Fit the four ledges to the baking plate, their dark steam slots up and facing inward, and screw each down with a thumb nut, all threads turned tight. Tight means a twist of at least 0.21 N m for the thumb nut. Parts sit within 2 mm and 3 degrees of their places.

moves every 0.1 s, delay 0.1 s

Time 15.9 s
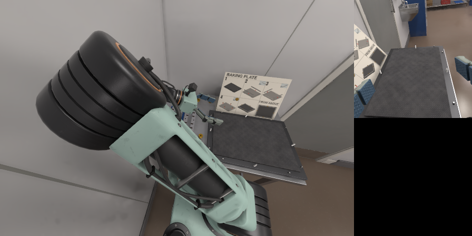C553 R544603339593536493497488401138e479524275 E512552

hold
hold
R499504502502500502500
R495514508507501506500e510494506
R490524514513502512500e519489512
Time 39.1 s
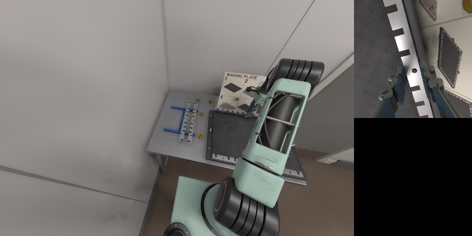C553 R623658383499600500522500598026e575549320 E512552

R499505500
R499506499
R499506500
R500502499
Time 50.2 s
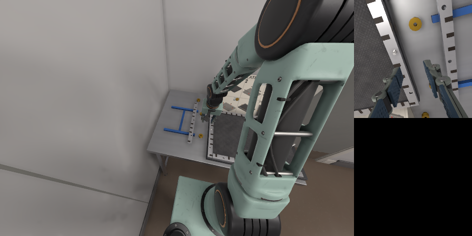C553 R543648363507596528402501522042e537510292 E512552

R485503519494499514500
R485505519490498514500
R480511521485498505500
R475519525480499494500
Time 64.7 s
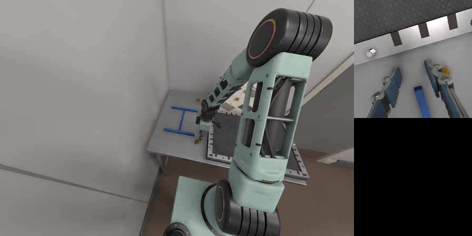C553 R537673348500600500476500403046e547524311 E512552

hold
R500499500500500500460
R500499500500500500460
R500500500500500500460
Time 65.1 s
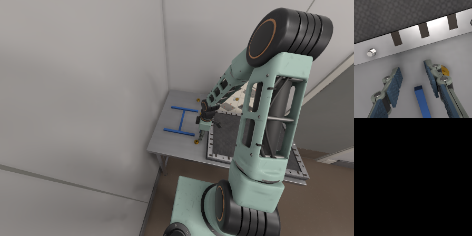C553 R537673348500600500476500403035e547524311 E512552

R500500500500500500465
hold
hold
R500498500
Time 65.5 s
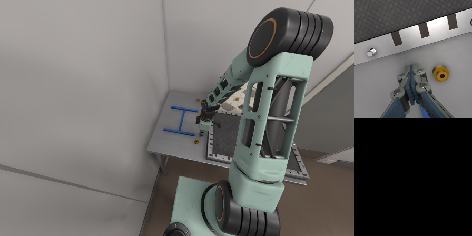C553 R537673348500600500476500403000e547524311 E512552

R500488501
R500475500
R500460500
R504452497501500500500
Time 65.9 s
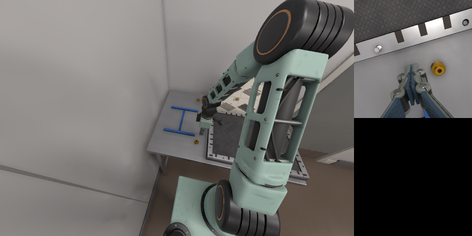C553 R537665349500600500476500403000e547521307 E512552

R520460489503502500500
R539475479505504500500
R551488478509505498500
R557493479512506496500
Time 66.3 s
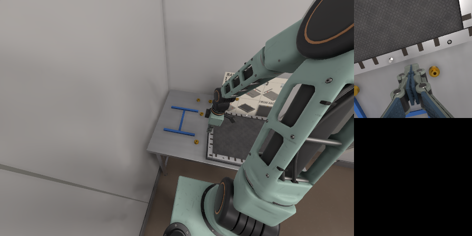C553 R552650342502600509472509405000e550508285 E512552

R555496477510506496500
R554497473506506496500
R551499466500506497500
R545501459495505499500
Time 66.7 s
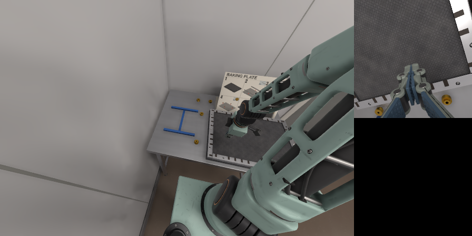C553 R573649332508598519465521409000e553506276 E512552

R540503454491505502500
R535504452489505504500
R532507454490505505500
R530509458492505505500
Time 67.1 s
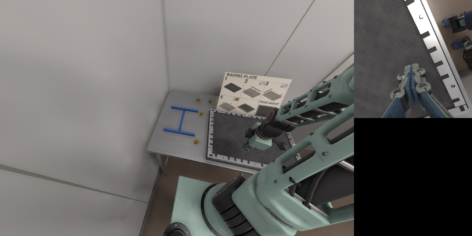C553 R591651309503600505457506410000e563506268 E512552

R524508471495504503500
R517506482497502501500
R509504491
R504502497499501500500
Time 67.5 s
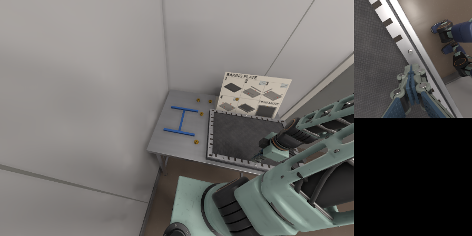C553 R599654300500600501453500412000e569508267 E512552

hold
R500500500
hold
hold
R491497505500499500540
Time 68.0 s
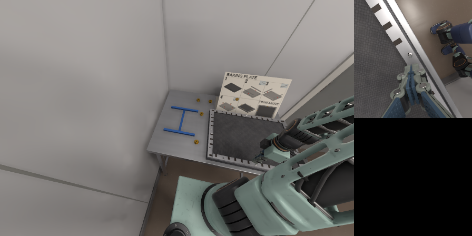C553 R600654300500600500453500412000e569508267 E512552

R480495510499499499540
R468497516495498498540
R459499521492497497536
R455500523489497494500
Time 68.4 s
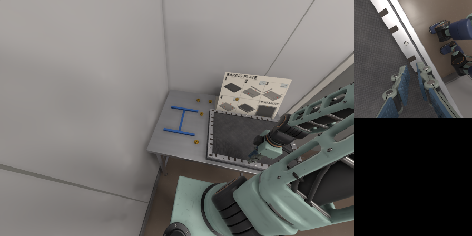C553 R589653305502600495455497411030e562507273 E512552

R454500523487498491500
R454500524486497488500
R454500524486497485500
R454499524488497482500
